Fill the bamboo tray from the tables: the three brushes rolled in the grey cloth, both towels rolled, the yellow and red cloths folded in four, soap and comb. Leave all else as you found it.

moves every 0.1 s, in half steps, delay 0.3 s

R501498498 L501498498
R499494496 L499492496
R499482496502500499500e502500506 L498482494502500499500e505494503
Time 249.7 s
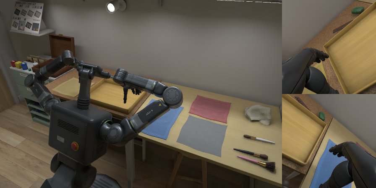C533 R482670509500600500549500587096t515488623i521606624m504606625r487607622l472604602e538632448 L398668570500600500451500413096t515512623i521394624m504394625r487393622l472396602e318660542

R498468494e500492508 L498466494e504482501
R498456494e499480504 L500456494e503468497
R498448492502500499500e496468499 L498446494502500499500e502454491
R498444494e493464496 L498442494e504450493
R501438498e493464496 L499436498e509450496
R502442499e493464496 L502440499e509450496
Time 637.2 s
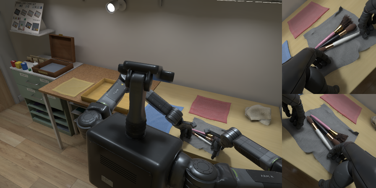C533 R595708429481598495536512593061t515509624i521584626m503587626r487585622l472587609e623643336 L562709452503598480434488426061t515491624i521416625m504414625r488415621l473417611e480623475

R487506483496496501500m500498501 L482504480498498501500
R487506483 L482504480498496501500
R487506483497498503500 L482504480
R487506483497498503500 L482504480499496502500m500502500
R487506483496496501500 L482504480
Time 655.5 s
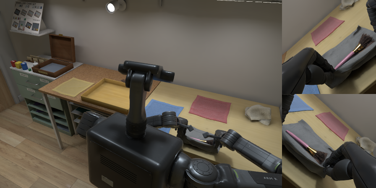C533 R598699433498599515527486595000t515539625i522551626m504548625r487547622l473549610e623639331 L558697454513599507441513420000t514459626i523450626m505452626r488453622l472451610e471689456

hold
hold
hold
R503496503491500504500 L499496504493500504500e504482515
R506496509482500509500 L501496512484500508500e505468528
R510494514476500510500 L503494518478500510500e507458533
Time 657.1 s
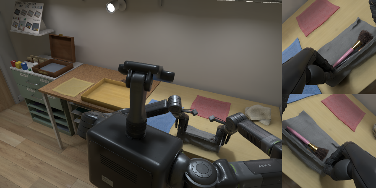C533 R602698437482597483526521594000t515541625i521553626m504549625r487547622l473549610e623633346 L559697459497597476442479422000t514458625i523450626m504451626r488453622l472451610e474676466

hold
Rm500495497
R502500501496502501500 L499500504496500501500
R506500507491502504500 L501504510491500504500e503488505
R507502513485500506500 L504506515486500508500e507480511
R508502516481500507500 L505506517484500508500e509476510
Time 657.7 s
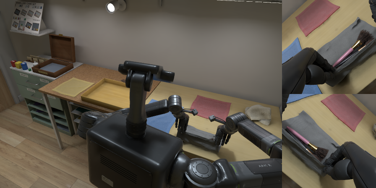C533 R602698437482597484526521594000t516542625i523552626m505549625r487547622l473549610e623633346 L559696459497597476442479422000t514458625i523450626m504451627r488453622l472451610e474676466

R508502516481500507500 L505506517482500509500e510478508
R508498514481500507500 L506504517482500509500e512478507
R507500513481500507500 L506506515482500509500e514478507
R508502514481500507500 L504506515482500509500e514478507
R508502516482500509500 L505506517482500509500e516478504
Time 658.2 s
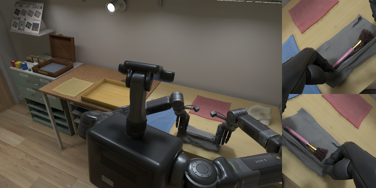C533 R603699440477593472525533591000t516542625i523552626m504548625r487547622l473549610e622633354 L561698462492593465443466425000t514458625i523450626m504451627r488453622l472451610e476672467

R508502514482500509500 L505506517484500508500e517478504
R508500514483500506500 L506506515483502506500e517480502
R505502511485500506500 L503508512485502506500e515482502
R505504511487500505500 L501512510487500505500e515486500
R504504509487500505500 L501512510489500507500
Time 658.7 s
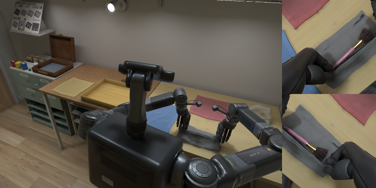C533 R605699444469584457521551583000t516542625i523553626m504548625r487547622l473549610e618634367 L563699465484585449447449432000t514458625i523450626m504451627r488453622l472451610e480665469

R505504511487500505500 L503512512489500507500
R504504509487500505500 L503512512487500507500
R504506509489500505500 L503512512487500505500
R505504511489500505500 L503512510487500505500
R505504511487500505500 L503512510489500505500
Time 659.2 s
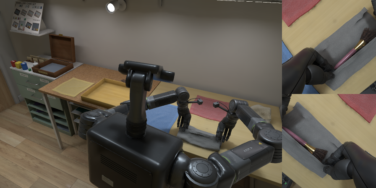C533 R607700446464577447518561577000t516542625i523553626m504548625r487547622l473549610e614636376 L564702468479577440450439438000t514458625i523450626m504451627r488453622l472451610e485662468

R505504511487500505500 L501514510489500507500
R502504508488500503500t501517493i497487495m500496498 L500512508491502504500
Rt501515494i497488495
Rt501517493i497487495
Rt501519493i498486495
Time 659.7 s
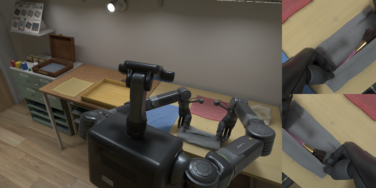C533 R608702449460569439515570570000t516542625i523553626m504548625r487547622l473549610e608639386 L565705470476569432454430445000t514458625i523450626m504451627r488453622l472451610e491661465

Rm501496498
Rt502518493 Lt503480492m500507496
Rt501511495i499491497m500500499r500504500l499504500 Lt502487495i497507497m500502497r500496500l500496500
Rt500498498i499504500m500508500r500508500l498509501 Lt501500498i498497499m500493499r499489501l499491500
Rt500490500i499508499m500513500r500513501l499514501 Lt501510499i499487501m500487500r500483502l500486500
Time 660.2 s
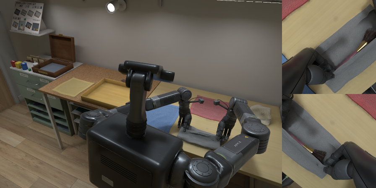C533 R608702449460568438515571569000t515543625i522553626m504548625r487547622l473549610e608639387 L566705470475568431454429447000t514458625i523450626m504451627r488453622l472451610e491660465

Rt500489500i499511499m500513500r501509499l500509500 Lt502512499i499488499m500487499r500488500
Rt500490501i500512499r500509500l500505499 L496498499500500500500t501511500
Rt500496500i500505499m500503500l501504499 Lt500505500i499497499m500497499l501496500
Lt500501500
Ri500497500 Li500501500
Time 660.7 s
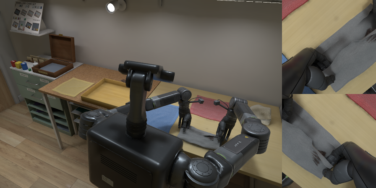C533 R608702449460568438515571569015t515532624i521562626m504562625r488559621l472561610e608639387 L565706470475568431454429447015t515468624i521438625m504438625r487438622l472437610e491661465

hold
Ri500499500
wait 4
R497496497 L497496497
hold
R497496497
hold
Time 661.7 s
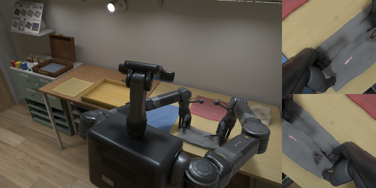C533 R608702449460568438515571569016t515531624i521562625m504563625r487563622l473565609e608639387 L565706470475568431454429447017t515469624i521438625m504437625r487437622l473435610e491661465

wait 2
R499496502504500499500t500494500i500507500m500506500r500507500l500506500 L499496504502500499500t500507500i500493500m500494500r500493500l500493500
R502494508506500498500t500493500m500507500l500507500 L503492510504500499500
R503492510505500497500 L505490511505500497500
R503492512505500497500 L505490511507500496500
R503492510507500496500 L503492510507500496500
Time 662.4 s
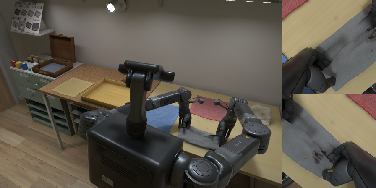C533 R608702449461568439515571569018t515530624i521563625m504563625r487564622l473566609e608638386 L565705470475568431454429446019t515470624i521437625m504436625r487436622l473434610e491661465

R503490510507500496500 L503490510507500496500
R499484502513500493500 L501482504513500495500
R493478498520500491500 L501470498522500490500
R492472492526500489500e537474443 L500464492526500487500
R492470492528500489500 L499464488526500487500
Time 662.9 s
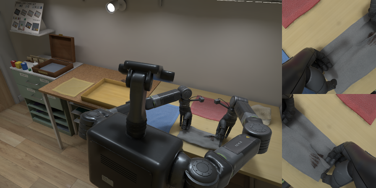C533 R610701452462573442517566573030t515524624i521569625m504570625r487570622l473572609e609638386 L567704473477572435452434443030t515476624i521431625m504431625r487430622l473428610e491659465

R490470494528500487500 L499466490526500487500
R490474494526500487500 L500468492526500487500
R485482489526500489500 L496476486525500485500
R481490482529502491500 L493486479525498483500
R478494479531502492500 L489492474524498481500
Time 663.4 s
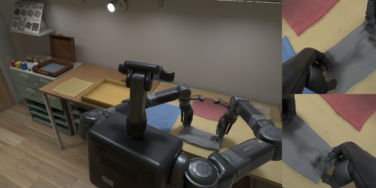C533 R609695452470586459522548585030t515524624i521569625m504570625r487570622l473572609e616632373 L568697473485586451446451431030t515476624i521431625m504431625r487430622l473428610e485660469

R478496479531502492500 L489492472526498481500e467512509
R478498479529500492500 L489494472527500483500
R476498479529500492500 L491494473525500483500
R478498479529500492500 L491496473525500483500
R478498481529502492500 L490496476523498484500
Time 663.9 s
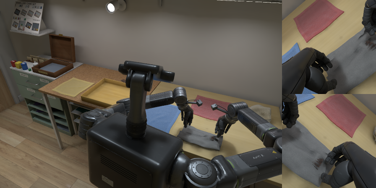C533 R605693449479596484527522594030t515524624i521569625m504570625r487570622l473572609e622632355 L567694468500596474442479422030t515476624i521431625m504431625r487430622l473428610e475663472

R484498488519502495500 L493496481515500488500
R490498494508500498500e501496489
R498496501
hold
hold
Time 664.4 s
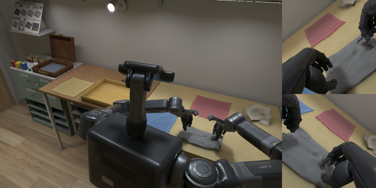C533 R601693445485599505528500596030t515524624i521569625m504570625r487570622l473572609e623634344 L566693463513599491440500420030t515476624i521431625m504431625r487430622l473428610e472666472

R496498499t500494500i500506500m500506500r500506500l500506500 L498498499t500506500i500494500m500493500r500493500l500493500
R492500502501500502500t500488500i500512500m500511500r500512500l500510500 L498500499499500498500t500512500i500488500m500487500r500488500l500488500
R490502503t500483500i500516500m500516500r500516500l500516500 L499502498t500517500i500483500m500483500r500486500l500484499
R493502504t500482500i500518500m500518500r500516500l500514499 L499502498499500498500t500518500i500482500m500482500r500484500l500484498
R493502504502500501500t500482500i500518500m500518500r500518500l500513497 L499502498499500498500t500519500i500482500m500482500r500482500l500485496
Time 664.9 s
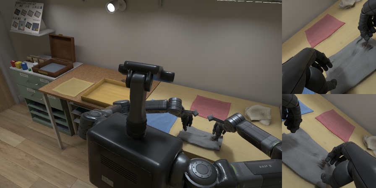C533 R601693445485599504528500596032t515524624i521570625m504571625r487571622l473573609e623633345 L566693463512599491440500420032t515477624i521430625m504430625r487429622l473427610e472666472

R492502502t500482500i500517500m500518500r500517500l500511495 L498502499499500496500
R492500502502502501500t500486499i500510500m500513500 L498502499r500492499l500495498
R492500502i500507499r500508499l499507497 L499500498m500498500l500498499
R491500504501500502500l499507497 L499500498499500498500
R493502504501500502500l499507497 L499502498
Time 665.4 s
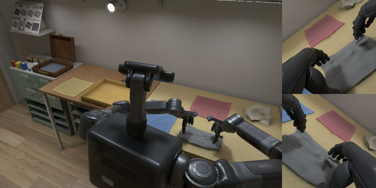C533 R599695446483598506528499596091t515494625i521600626m504600625r487600622l473594607e623634345 L566694463515598490440501420086t515504624i521403625m504403625r487403622l472402606e471667472

R493500504501500502500 L499502498499502496500
R492500502502500501500 L499502498
R492500502 L499500498
R492500502502500501500 L499500498499500498500
R492500502501500502500 L499502498
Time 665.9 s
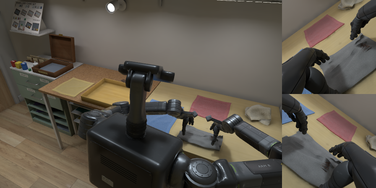C533 R598695447482598506528499596096t515489623i521604625m504604625r487605621l472602603e623635346 L567695463516598489440501420088t515505624i521402625m504402625r487401621l472402606e470668471

R492502502501500502500 L499502498499500496500
R493502504501502502500 L499502498
R493502504502502501500 L499500498499500496500
R493500504502500501500 L499500498
R492500502 L499500498
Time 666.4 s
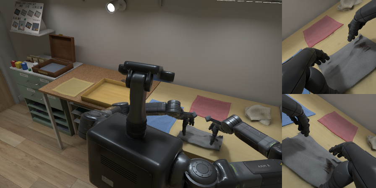C533 R596696448480598507528498596096t515489623i521604625m504604625r487605621l472603603e623635347 L567696462518598489440502420088t515505624i521402625m504402625r487401621l472402606e470669471

R492500502501500502500 L499502496499500498500
R492500502
R493500504503500503500 L498502499499502496500
R493500504 L499500498
R492502502 L499502498
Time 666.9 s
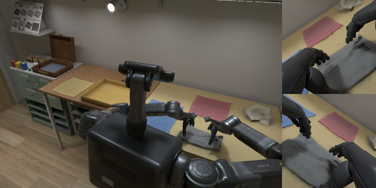C533 R595697449479597509529498596096t515489623i521604625m504604625r487605621l472603603e623636347 L568697462519597488440502420088t515505624i521402625m504402625r487401621l472402606e469670471

R490502503501500502500 L499500498499500498500
R490502503 L499502498
R493502504501502502500 L499502498499500496500
R497508503 L499508498
R498516501 L498516501
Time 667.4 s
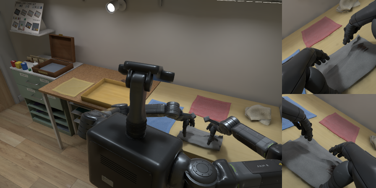C533 R594698450477597510529497596096t515489623i521604625m504604625r487605621l472603603e623637348 L568697462521597487439503421088t515505624i521402625m504402625r487401621l472402606e469671470

R498520499 L496520501
R498520499 L496522501e495504497
R498520499 L498520499
R498520499 L498520501
R498522499 L498522499
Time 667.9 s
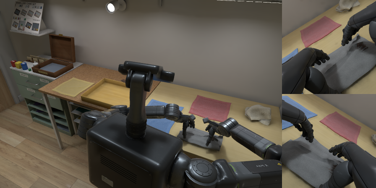C533 R593701451476596510530497595096t515489623i521604625m504604625r487605621l472603603e623639349 L569701462523597487439503421088t515505624i521402625m504402625r487401621l472402606e468673470

R498520501 L498520501
R498520501 L498520499
R498518499 L496518499
R498510499 L496512499
R498502501
